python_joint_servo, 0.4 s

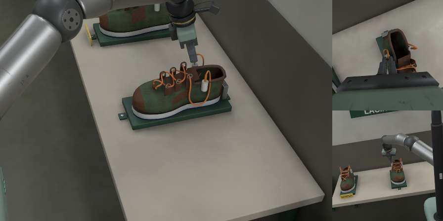R joints -41 63 -22 45 7 64 46, 691 372 156, 27 -8 -96, -27 -96 0, 5. Torso joints 533. Camera 235 -607 932, 27 68 -68, 95 -32 5
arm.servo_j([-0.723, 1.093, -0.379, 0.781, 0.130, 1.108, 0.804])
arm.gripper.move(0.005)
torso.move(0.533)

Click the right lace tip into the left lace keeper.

arm.servo_j([-0.722, 1.100, -0.378, 0.782, 0.131, 1.100, 0.806])
arm.gripper.move(0.000)
